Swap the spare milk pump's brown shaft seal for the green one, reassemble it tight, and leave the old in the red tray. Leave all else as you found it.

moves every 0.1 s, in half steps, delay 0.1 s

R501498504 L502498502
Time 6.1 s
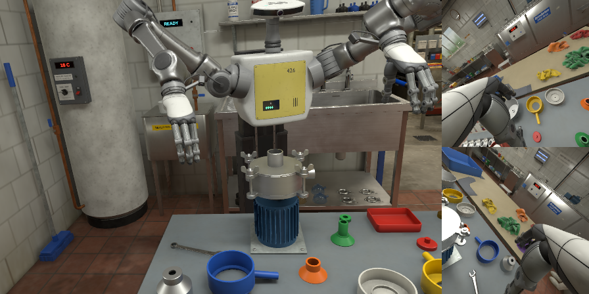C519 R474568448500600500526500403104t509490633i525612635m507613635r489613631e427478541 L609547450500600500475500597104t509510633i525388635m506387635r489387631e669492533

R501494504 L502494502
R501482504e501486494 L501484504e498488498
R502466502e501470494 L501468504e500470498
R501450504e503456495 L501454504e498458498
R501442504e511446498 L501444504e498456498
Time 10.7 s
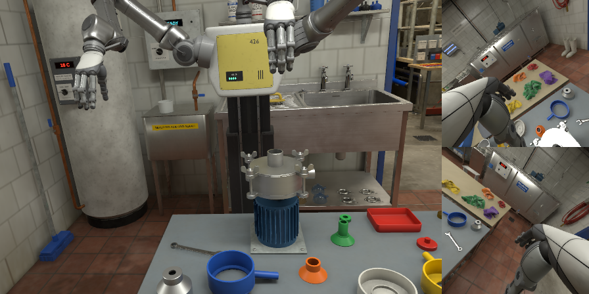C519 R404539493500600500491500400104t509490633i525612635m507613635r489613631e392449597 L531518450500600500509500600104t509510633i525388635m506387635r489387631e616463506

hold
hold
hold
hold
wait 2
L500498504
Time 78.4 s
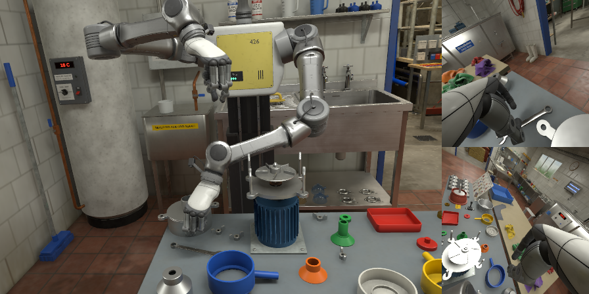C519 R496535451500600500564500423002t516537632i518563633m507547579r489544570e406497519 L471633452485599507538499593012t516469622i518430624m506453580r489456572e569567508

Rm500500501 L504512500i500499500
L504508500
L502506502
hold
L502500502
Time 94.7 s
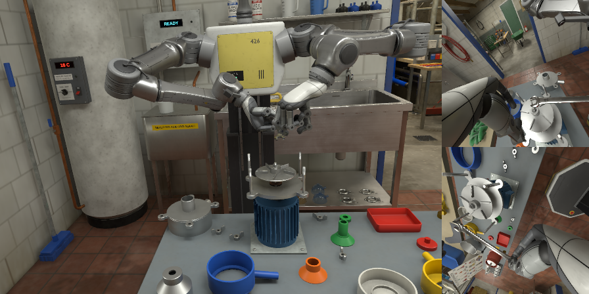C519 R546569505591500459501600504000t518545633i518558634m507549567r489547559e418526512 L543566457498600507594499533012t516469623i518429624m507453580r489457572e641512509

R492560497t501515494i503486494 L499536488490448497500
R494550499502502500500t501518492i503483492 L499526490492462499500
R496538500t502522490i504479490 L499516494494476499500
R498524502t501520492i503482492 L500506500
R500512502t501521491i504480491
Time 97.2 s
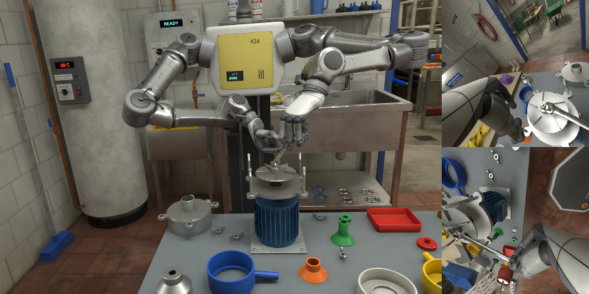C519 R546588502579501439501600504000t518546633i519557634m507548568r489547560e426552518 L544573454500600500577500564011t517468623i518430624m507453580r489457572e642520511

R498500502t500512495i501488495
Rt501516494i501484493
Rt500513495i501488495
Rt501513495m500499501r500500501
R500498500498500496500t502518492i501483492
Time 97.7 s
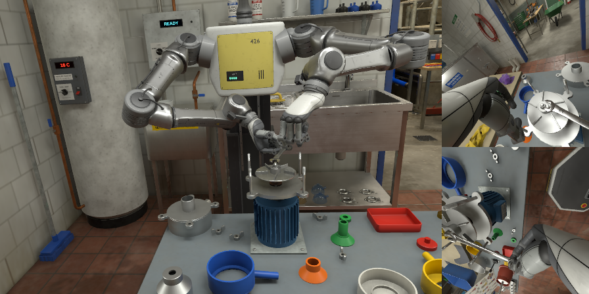C519 R546588502579501439501600504000t518545634i519557635m507549567r489547559e426552518 L544573454500600500577500564011t517468623i518430624m507453580r489457572e642520511

R502500498495502488500t501514495i502488495
R502500498t501513495
R500498498500500504500t502516494i499484493
R498494496506498516500t502515494i501486494
R500494496508496521500t501513495i501488495
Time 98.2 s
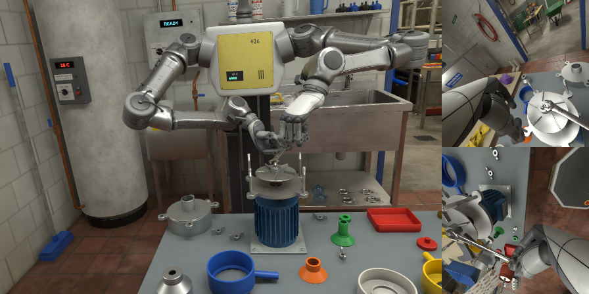C519 R546588501579499438503600503000t518545633i519557634m507548568r489547560e425554519 L544573454500600500577500564011t517468623i518430624m507453580r489457572e642520511

R500496496t501513495
R500498496498500496500t501513495
R496502498492502481500
R494504499492504475500t502515494i503486494
R496502498t502519492i503483492
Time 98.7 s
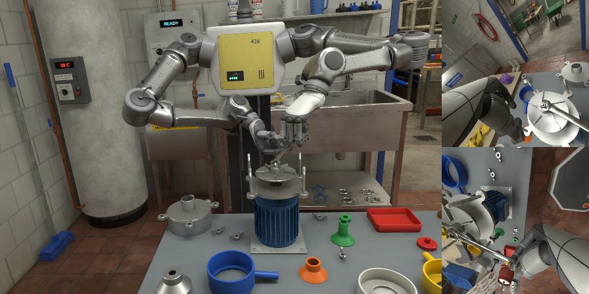C519 R547588500579499439504600503000t518545633i518557634m507548568r489547560e426551517 L544573454500600500577500564011t517468623i518430624m507453580r489457572e642520511

R498498498500500504500t503522491i504480491
R500494496506496518500t502520492i503482492
R502494496508496521500t502515494i503487495m500500499r500500499
R500496496t502518493i503483493
R498498502500500498500t502517493i502484493
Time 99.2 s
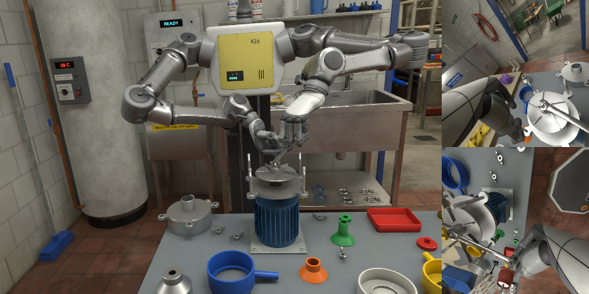C519 R546588498580505440497600505000t518545633i519558635m507548567r489547560e426548516 L544573453500600500577500564011t517468623i518430624m507453580r489457572e642520511

R496500502497502490500t501513495i501488495
R496500504497502492500t502515494i503487494m500500501
Rt502515494r500500501
Rt502514495i502488496
Rt502513495i501488495
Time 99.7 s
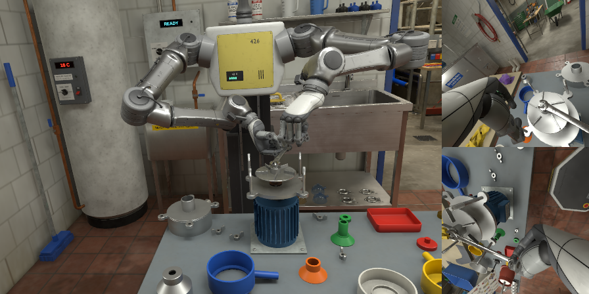C519 R546588498579501439501600504000t518545633i519558634m507548568r489547560e426550517 L544573454500600500577500564011t517468623i518430624m507453580r489457572e642520511

R498498504t502513495i501487495
R499498508t502513495
R500498516
R502494524498500500500
R502486526496500500500
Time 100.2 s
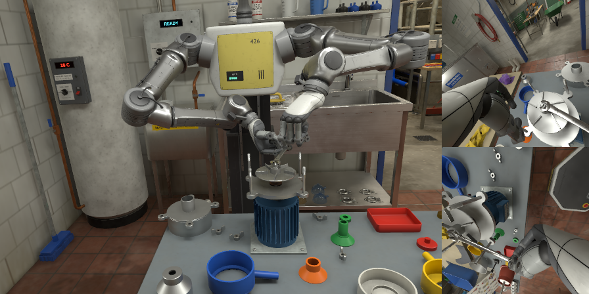C519 R546588500579501439501600504000t518545633i518558634m507548568r489547560e426551517 L544573454500600500577500564011t517468623i518430624m507453580r489457572e642520511

R502478524492500503500
R502476518490500505500
R501478512492500503500
R501484506494500501500t502516493i503484493
Rt502520491i503481491
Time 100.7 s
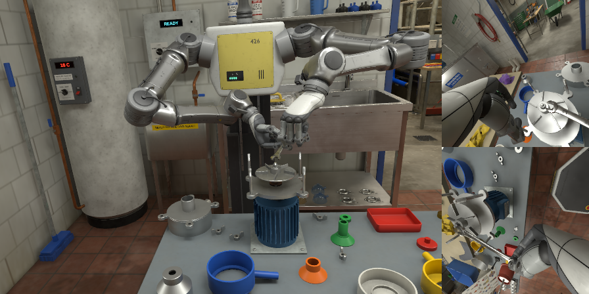C519 R547584504579499439499600498000t518545633i518558635m507548568r489547560e429551516 L544573454500600500577500564011t517468623i518430624m507453580r489457572e642520511

Rt503523489i504478489
Rt503526488i502475487
Rt503524489i501477488
R500498502500502500500t502516494i502484494m500501498r500500499
R506498499500504500500t502512495i501488495m500501499
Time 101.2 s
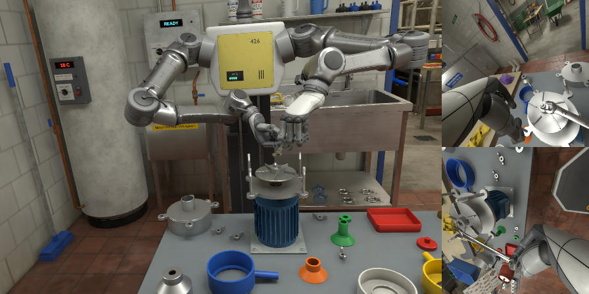C519 R547583504579499439499600497000t518546633i518557634m507548568r489547560e429551516 L544573454500600500577500564011t517468623i518430624m507453580r489457572e642520511

R516500494500510500500t502515494i502487495
R523500492500514500500t503519492i503483493
R527500489500518500500t503522490i504480491m500499501e550526495
R527500489502518500500t504525488i505477489r500500501e548526497
R521502490502514500500t504529486i505475487
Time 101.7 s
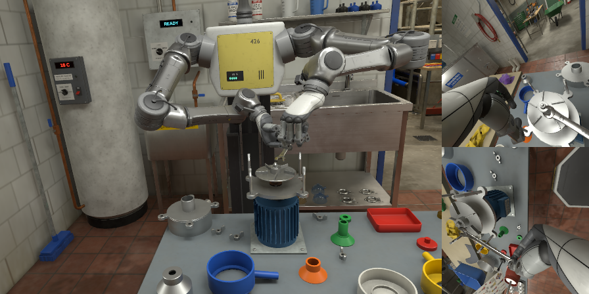C519 R552583502572499431499600498000t518545633i518557634m507549567r489547559e437554515 L544573454500600500577500564011t517468623i518430624m507453580r489457572e642520511

R511506491502510498500t505531484i506472484
R501512492502506498500t504531484
R498516496506502495500t505531484
R498516500506500495500t505531484
R498514502504500498500t505531484
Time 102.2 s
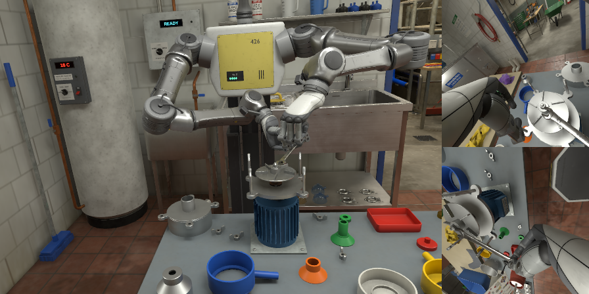C519 R554587499568500426501600502000t518545633i518556634m507548567r489547560e442559515 L544573454500600500577500564011t517468623i518430624m507453580r489457572e642520511

R498508500502500498500t505531484i506473485
Rt504528486i505476487
Rt503523490i504480491
Rt504526488i505477489
Rt504530485i505474486
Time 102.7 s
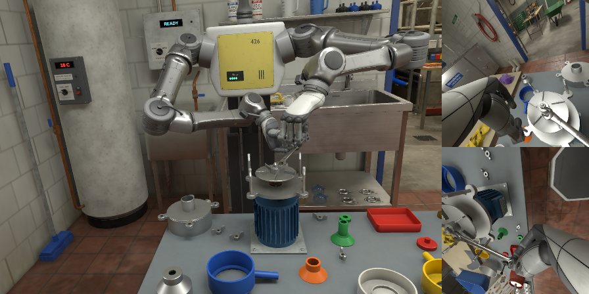C519 R554588499567500426502600503000t518545633i518556634m507548567r489547560e441560516 L544573454500600500577500564011t517468623i518430624m507453580r489457572e642520511

R498496502t505532484i506473485
R498492504498500502500t505531484
R499486508496500502500t504531484
R501478512494500503500t504528486i505476487
R503474512494500503500t503521491i504482492r500500499
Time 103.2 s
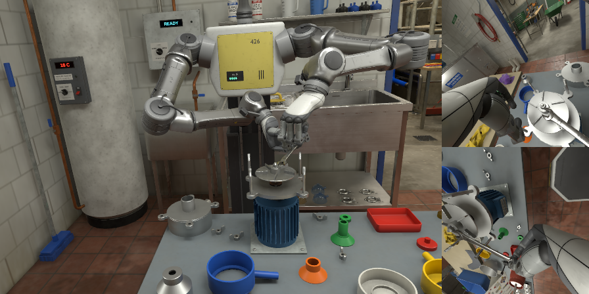C519 R554587500567500426501600501000t518545633i518556634m507548567r489547560e442559516 L544573453500600500577500564011t517468623i518430624m507453580r489457572e642520511

R503478508496500502500t502515494i502488495m500501499
R501486506496500502500t503518492i503485493
Rt503522490i504481491
Rt503525488i504477489m500500501r500500501
Rt504528486i505475487
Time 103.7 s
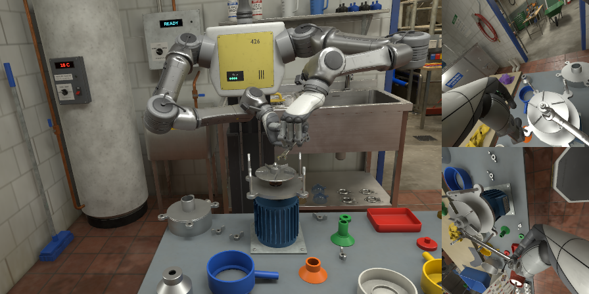C519 R555583501567499426499600499000t518545633i518557634m507549567r489547559e444558514 L544573454500600500577500564011t517468623i518430624m507453580r489457572e642520511

Rt504531484i506472485
R494498503500498500500t504530484
R488498505500496500500t504530485
R481498508498494500500t504530484
R473500511498490502500t504530484
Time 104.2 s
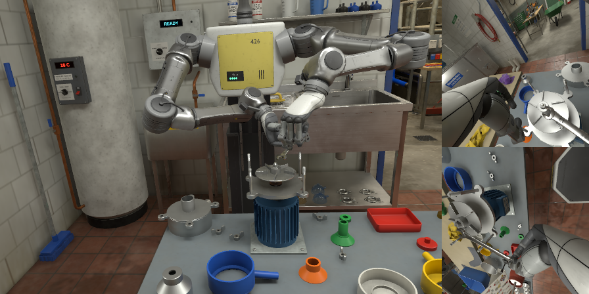C519 R554583501569500427499600499000t518546633i518557634m507549568r489547560e443557514 L544573454500600500577500564011t517468623i518430624m507453580r489457572e642520511

R467502511498488502500t504530484
R465500509498488502500t504530485
R471502507498490500500t504530485
R480506500500492500500t504530485
R488514497504496498500t504530484
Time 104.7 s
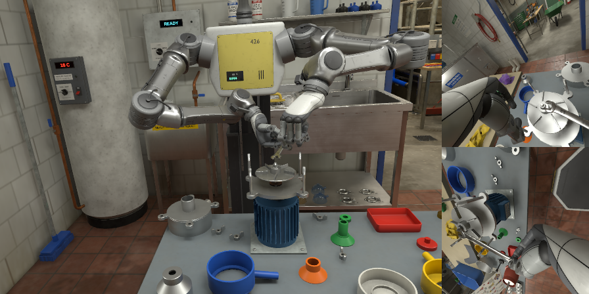C519 R547584503575500434498600497000t518546633i518557634m507549568r489547560e432553516 L544573454500600500577500564011t517468623i518430624m507453580r489457572e642520511

R494516499508498497500t504530484
R496518500508500497500t504530484
R498514500508500497500t504530485
R498508502t503527487i505475487
R498502502t502520491i503482492m500500499r500500499
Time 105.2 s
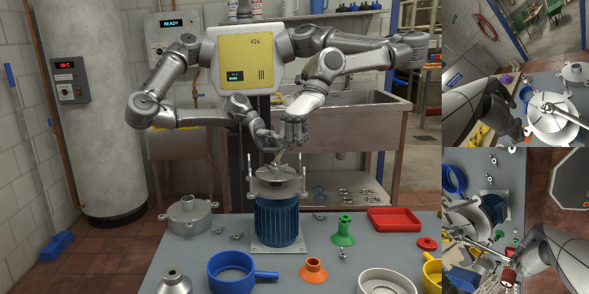C519 R546588502576502435501600504000t518546633i518557634m507549568r489547560e428554518 L544573454500600500577500564011t517468623i518430624m507453580r489457572e642520511

Rt501514494i502488495
Rt501513495i500489496
Rt502516494i500485494
R500498500500500496500t502513495i502488495
R500500500497502488500t502517493i502485494m500500501
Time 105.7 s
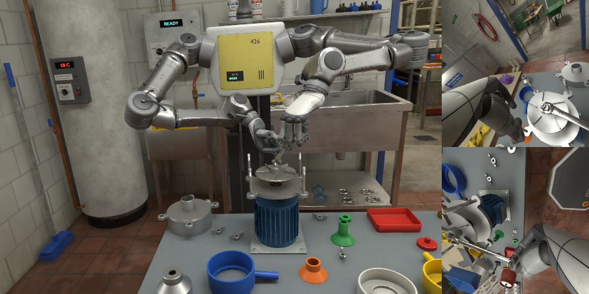C519 R546588502576502435501600504000t518545633i519557634m507549567r489547559e428554518 L544573454500600500577500564011t517468623i518430624m507453580r489457572e642520511

R500500498t502513495i501488495
R498498496500500502500t502515494i502487494r500500501
R498494496506496516500t502519492i503483493
R498494496508496521500t503522491i503480491
R500496496t502514494i502487495
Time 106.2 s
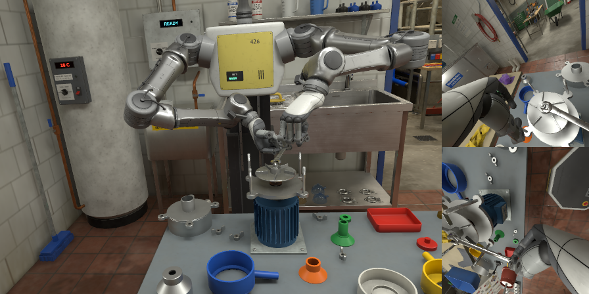C519 R546588501576504436499600505000t518545633i518557634m507549568r489547560e427553518 L544573454500600500577500564011t517468623i518430624m507453580r489457572e642520511

R500500498498500496500t502517493i502485494
R498502498492502483500t502515494i502487495r500500499
R496504498490504475500t502515494
R496502498494502484500t502519492i503484493
R496498496502500504500t503522490i503480490
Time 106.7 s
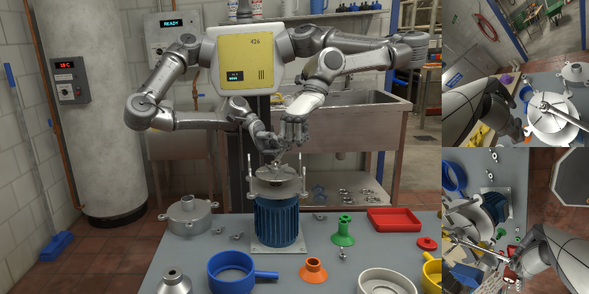C519 R546589500575496434507600502000t518545633i519557635m507549568r489547560e426555519 L544573454500600500577500564011t517468623i518430624m507453580r489457572e642520511

R497494494508498517500t503520491i503482491
R500494496508496519500t502515494i502487495m500500499
R500496498t502513495i501489496
R498498500498500498500t502517493i502486494
R498500502495502490500t502515494i502486494
